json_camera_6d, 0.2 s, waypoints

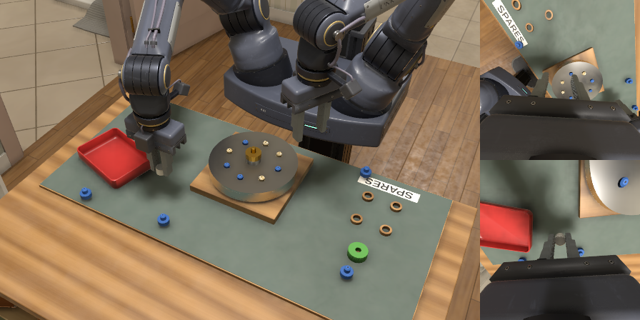R -161 13 1068, 1 72 69, 87 33 -37, 21. L 133 -58 996, 2 73 69, -86 36 -36, 44. Base. Camera 822, -1 -73 -69
{"right": {"position": [-0.161, 0.013, 1.068], "rotation": [0.494, -0.606, 0.624, 0.869, 0.333, -0.365], "gripper": 0.021}, "left": {"position": [0.133, -0.058, 0.996], "rotation": [0.503, 0.589, -0.633, -0.864, 0.355, -0.356], "gripper": 0.044}, "base": [0.000, 0.000, 0.000]}

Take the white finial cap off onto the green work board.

{"right": {"position": [-0.194, 0.038, 1.083], "rotation": [0.494, -0.603, 0.627, 0.869, 0.335, -0.364], "gripper": 0.000}, "left": {"position": [0.098, -0.060, 1.014], "rotation": [0.047, 0.687, -0.725, -0.999, 0.034, -0.032], "gripper": 0.044}, "base": [0.000, 0.000, 0.000]}
